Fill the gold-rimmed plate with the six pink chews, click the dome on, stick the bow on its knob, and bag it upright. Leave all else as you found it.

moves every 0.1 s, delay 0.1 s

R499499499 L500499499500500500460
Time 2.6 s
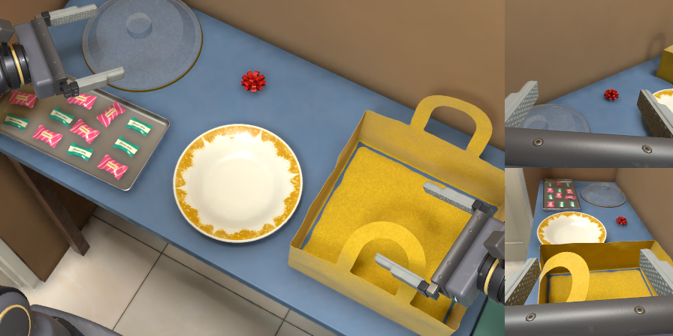C565 R550728340430537561559483579110e545672251 L444732418590517541540509409110e391661344

R500497499 L499502498500500500460
R502493498 L498506497500500500460
R505485496 L497511496498498502500
R508477494 L497516495495495505460
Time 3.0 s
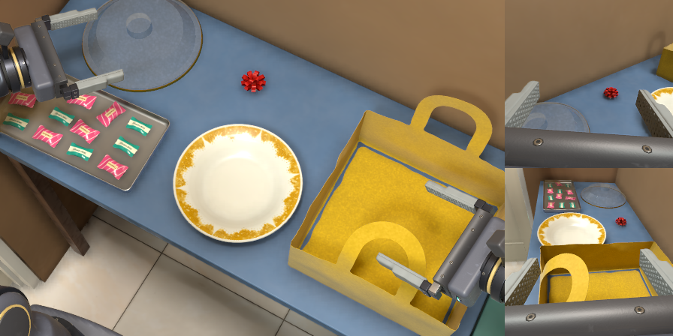C565 R550727340429537561559483579110e545672251 L444734417589517542541509409100e391661345

R511472493 L496520494493493507460
R511471493 L495522494491491509460
R511471493 L495524494490490510470
R510472493 L494523493490490511500
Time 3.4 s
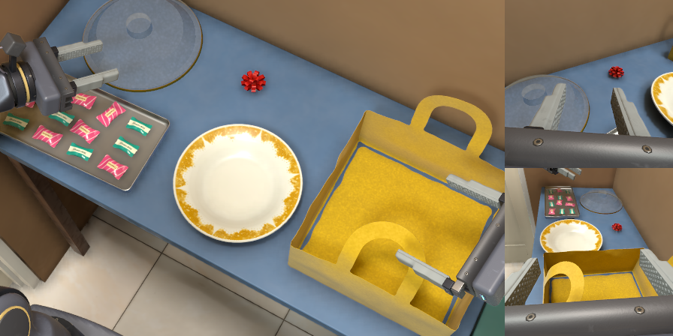C565 R555715337430537561559483579110e543670249 L442743415581532548550504413042e390660342

R508477495 L494523494490490511500
R505483496 L494523493490490510500
R502490498 L494523493490490510500
L493523493490490510500
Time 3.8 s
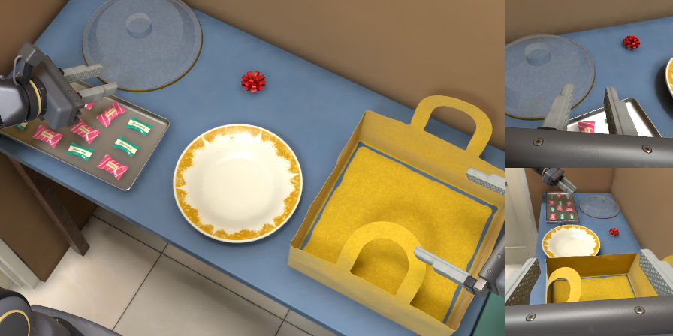C565 R558706335430537561559483579110e542669249 L440753412567551553562501421034e390658338

L494522493491491510500
L495521492492493508500
L496517493494495505500
L497513495497497503500
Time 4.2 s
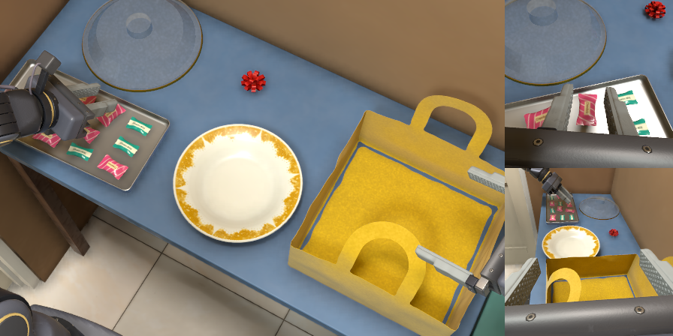C565 R558706335429537561559483579110e542669249 L437762409553566553571500429034e391658338

L498507497
hold
L499500499
hold
hold
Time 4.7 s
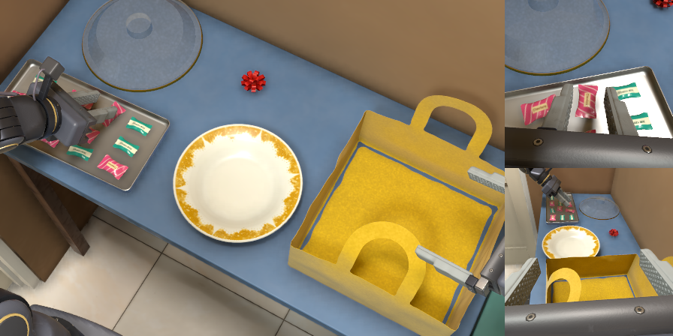C565 R558706335429537561559483579110e542669249 L437765408551568553572500431034e392659339

hold
hold
R499499498
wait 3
L500503500
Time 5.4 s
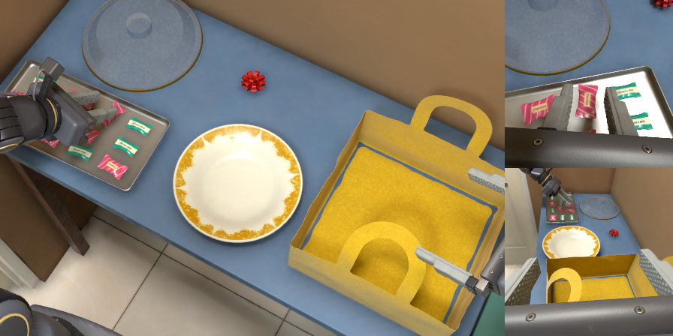C565 R558706335429537561559483579110e542669249 L437765408551568553572500431034e392659339

L501509502
L503514503500501500500
L503516503
L502515502
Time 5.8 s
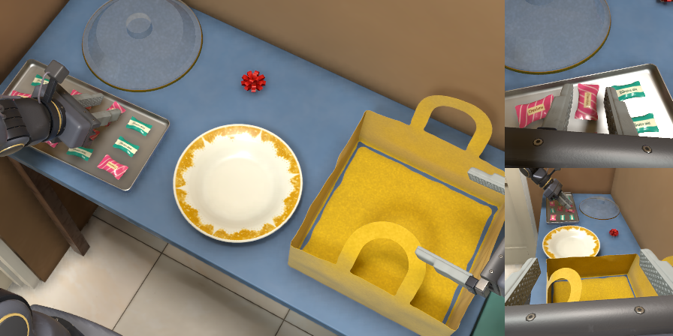C565 R558706335429537561559483579110e542669249 L438770410551568553571500430034e395660344

L502511502
L501505501
hold
hold
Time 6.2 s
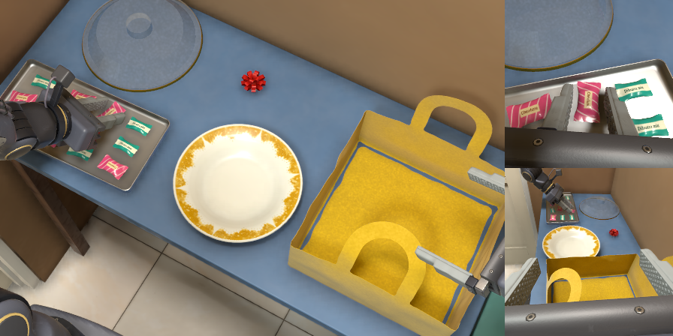C565 R558706335429537561559483579110e542669249 L439774410551568553571500430034e398663349

L500499500500500500497
L500500500500500500496
hold
hold
hold
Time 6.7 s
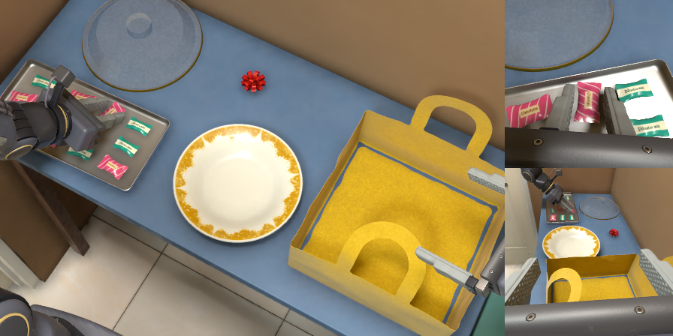C565 R558706335429537561559483579110e542669249 L439774411551568553571500430030e398663350

L499499499500500500497
hold
L500499499500500500497
hold
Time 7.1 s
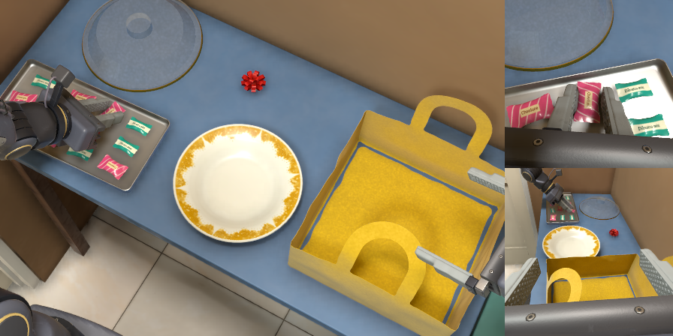C565 R558706335429537561559483579110e542669249 L439774410551568553571500430027e398663349

hold
L499499500500500500496
L499499500500500500509
hold
hold
